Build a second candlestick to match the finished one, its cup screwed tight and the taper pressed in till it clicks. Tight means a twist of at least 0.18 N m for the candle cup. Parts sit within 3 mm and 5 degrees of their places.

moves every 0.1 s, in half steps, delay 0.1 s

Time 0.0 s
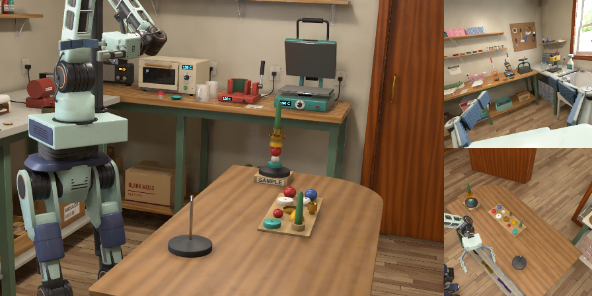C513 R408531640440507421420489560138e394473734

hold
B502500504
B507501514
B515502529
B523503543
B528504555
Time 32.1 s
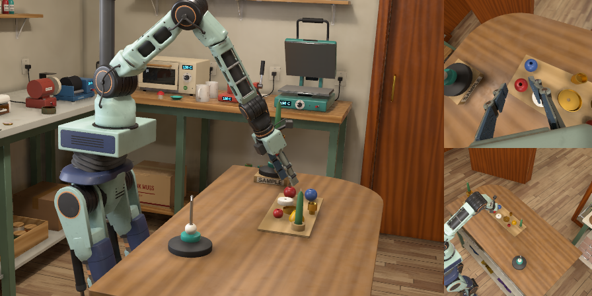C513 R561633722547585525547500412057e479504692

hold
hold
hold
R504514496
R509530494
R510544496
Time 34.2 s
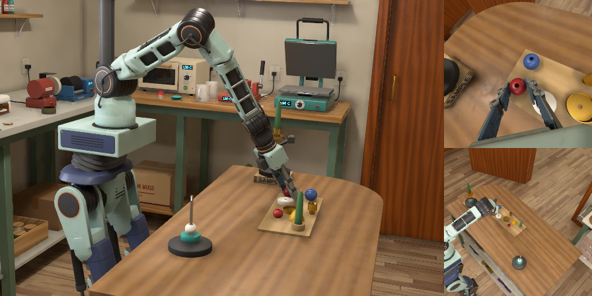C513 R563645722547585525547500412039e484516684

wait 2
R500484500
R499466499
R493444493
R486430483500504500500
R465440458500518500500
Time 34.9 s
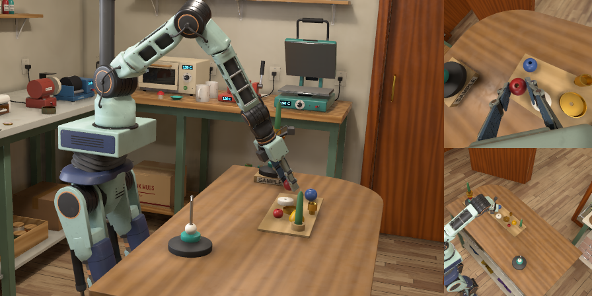C513 R562634720548584525546500411039e478505689

R446458436500532500500
R436474423500536500500
R433480417501536501500
R431482417501536501500
R431482417500536500500
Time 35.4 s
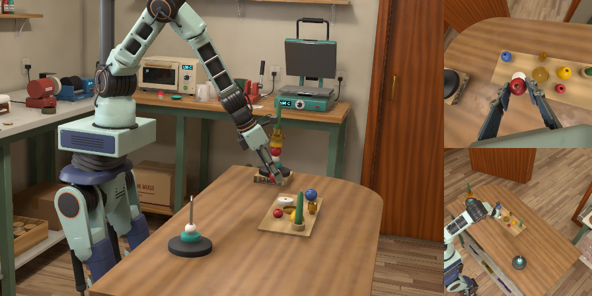C513 R545626699553585508515500401039e458497677

R433482417500536500500
R435482418500536500500
R433482420500536500500
R431482420500538500500
R432482418500536500500
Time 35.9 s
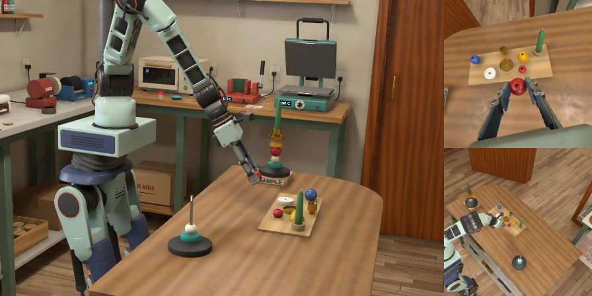C513 R526621677553584490480500402039e438492672

R431482417501536501500
R432480418501536501500
R432482418499536501500
R432482418499536501500
R431482417500538500500
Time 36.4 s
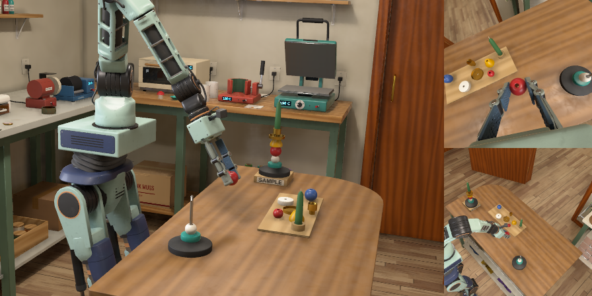C513 R507616654546584473449500414039e425485679

R431482420500538500500
R431482417499536501500
R432482418499536501500
R432482421499536501500
R440484433499532501500
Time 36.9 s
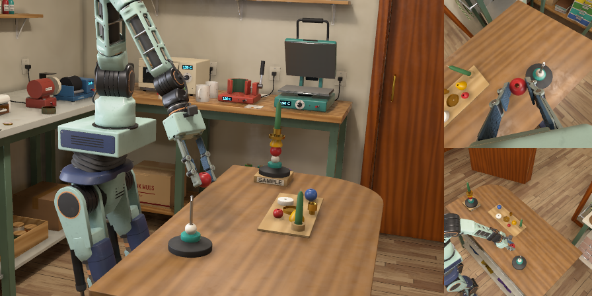C513 R488611633534584459423501437039e421480687

R453486446500526500500
R468490461499516501500
R481496477499510501500
R492498489
hold
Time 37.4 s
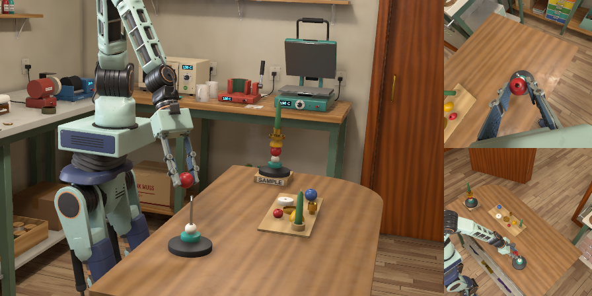C513 R480608623528584454414500449039e422479689

hold
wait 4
R506502492
R512504480e506508483
R517506469501500501500e510512476
R520504464
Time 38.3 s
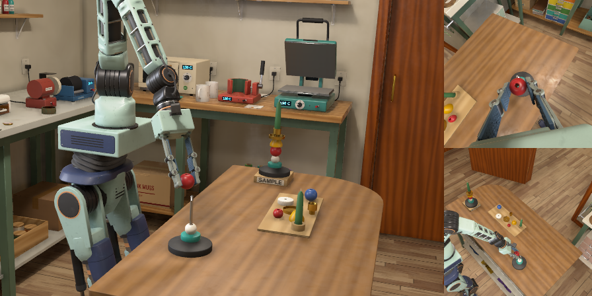C513 R482609620528584454414500449039e423481686

R519504471
R513500482
R503500492
hold
hold
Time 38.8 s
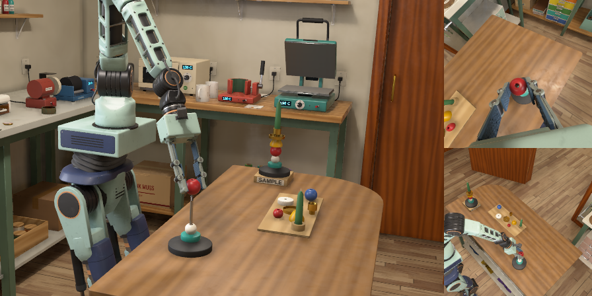C513 R486610615528585454414500449039e425483682

hold
hold
hold
R500502500
R500506500
R500510500
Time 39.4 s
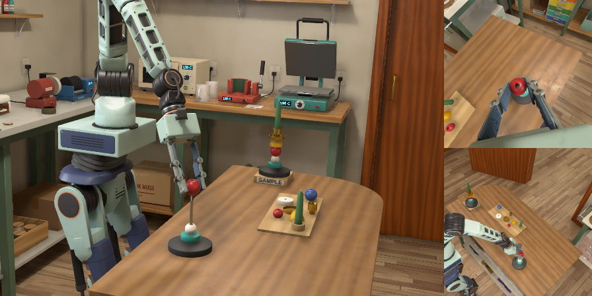C513 R486610615528585454414500449039e424483682

R500510500
R501508501
R501508501
R500508500
R500506500
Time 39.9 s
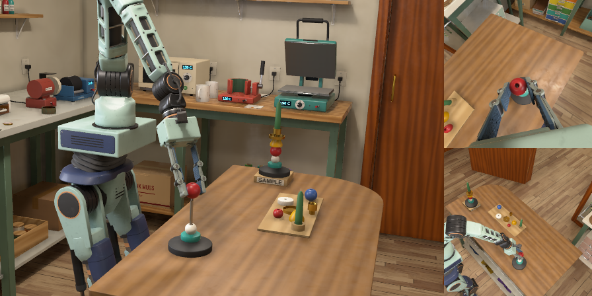C513 R486613615528585454414500448039e424485679

hold
hold
R500512500
R500526500
R500546500
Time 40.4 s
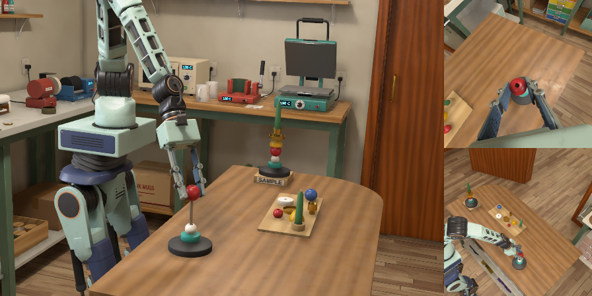C513 R486616615527585454414500449039e423487676

R500560500
R500562500
R501554501
R501536501
R501522501
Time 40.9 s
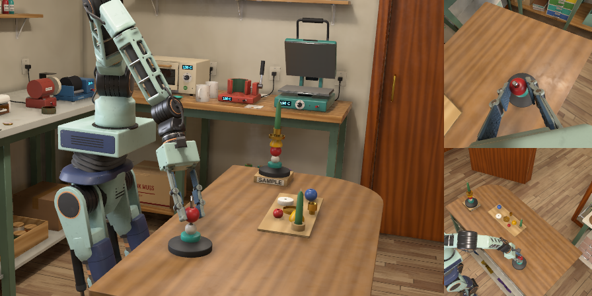C513 R486630615528585454414500449039e420499662

R499510501
hold
hold
R500500500500500500500
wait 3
R500500500500500500515
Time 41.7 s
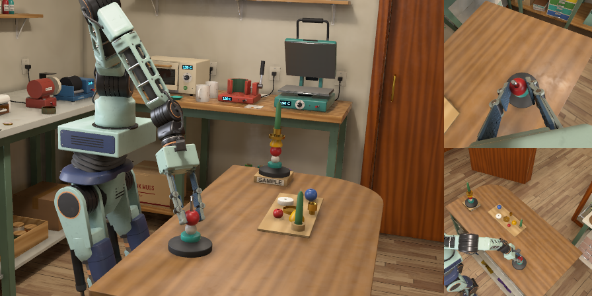C513 R486631615528584454414500448039e419500661

hold
hold
hold
hold
hold
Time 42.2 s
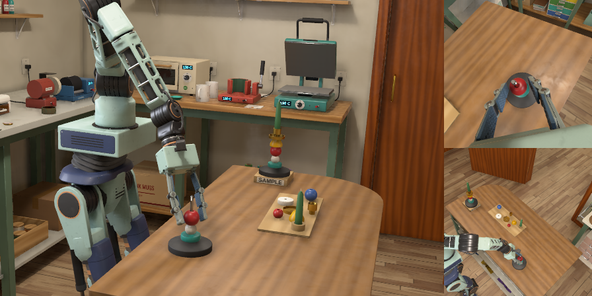C513 R486631615528584454414500448054e419500661

R499498501
R496488510
R490474521
R484454532
R494444542501498501503
R520450555501492501500
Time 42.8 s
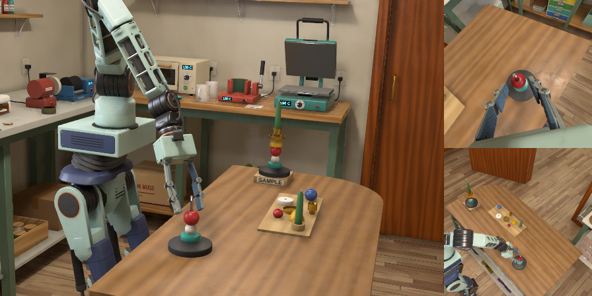C513 R483622621528584454415500448055e419490671

R550468560500486500500
R573492558500484500500
R585506554501482499500
R591512554501480499500e541520477
R591512554500480500500e544524477
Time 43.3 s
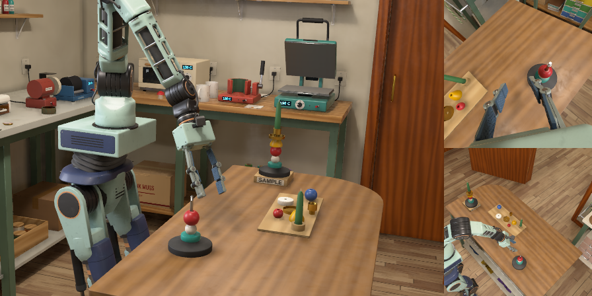C513 R500619635534584459422501437057e426487675

R590510552500480500500
R590510552499480499500
R592510555499480499500
R590510552500480500500
R591510554501480499500
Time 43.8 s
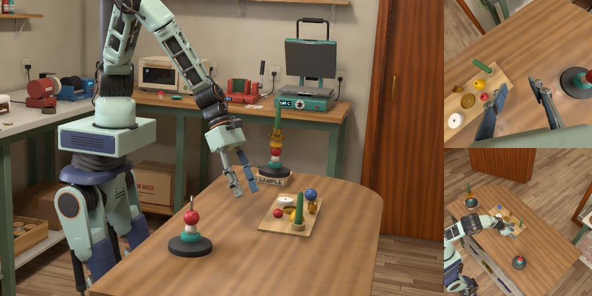C513 R527622651542584466437500422057e444495671

R588512554501480499500e554530490
R588512554499480499500e554532492
R588512551499480499500e555534499
R590514549500480497500e557536501
R580520539501482499500e551538498
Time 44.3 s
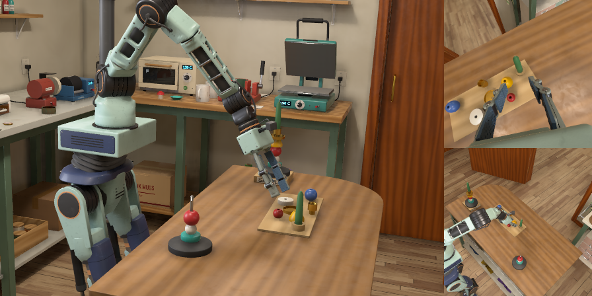C513 R552625665548584474452500412057e460504671

R563532522500484500500
R547536508499486499500
R528530500500490497500
R513518496
hold
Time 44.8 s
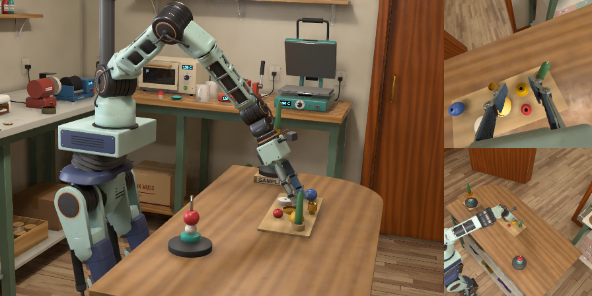C513 R563633668551584479462500408057e468513669

hold
hold
hold
hold
R500514500
R499528499
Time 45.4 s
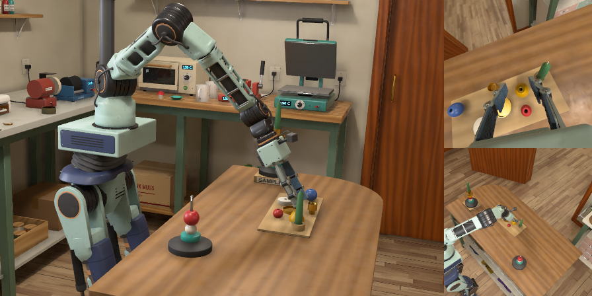C513 R563634668551584479462500408057e468514668

R499544499
R499550499
R497540500
R497526500e503526486
Re500514492
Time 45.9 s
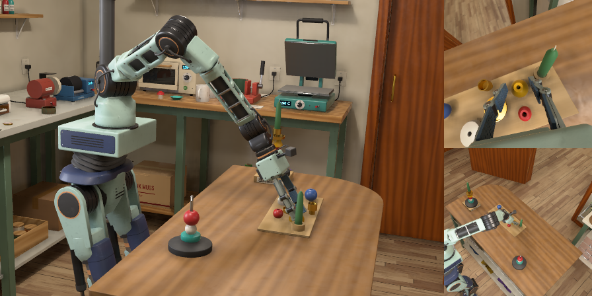C513 R563644668551584479462500408057e471522664

R500504500
hold
R500500500500500500460
R500500500500500500460
R500500500500500500460
R500500500500500500460
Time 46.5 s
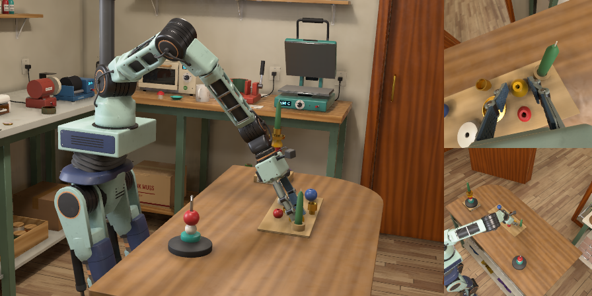C513 R563645668551584479462500408043e471523664

R500500500500500500490
R500500500500500500490
R500500500500500500490
hold
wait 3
R500484500
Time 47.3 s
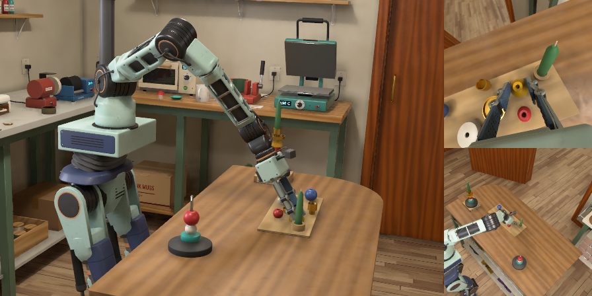C513 R563645668551584479462500408041e471523664

R500464500
R493442496
R480428488500502500500e467436521
R452436471500510500500e450438512
R424454456500518500500e439446503
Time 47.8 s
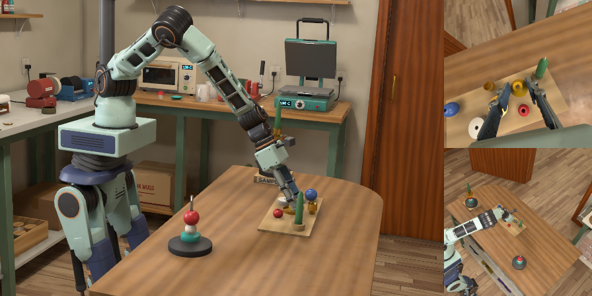C513 R560632666551583478460500408041e463509668

R413468451500522500500e435454499
R407472448501522501500e435456502
R406474446501522501500e435458505
R407476448500520500500
R407476448499520501500
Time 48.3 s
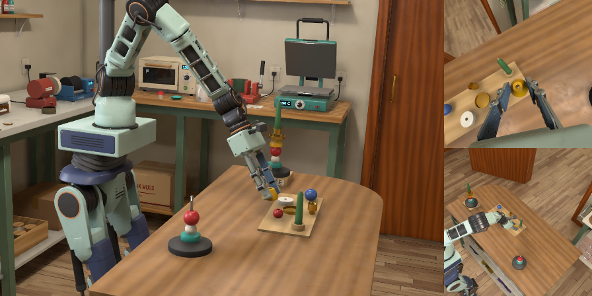C513 R535623652546583469443501418041e445498668

R406474446500522503500
R406474446501522501500
R407476448500522500500
R406476446500522500500
R407474448500522500500e453470535
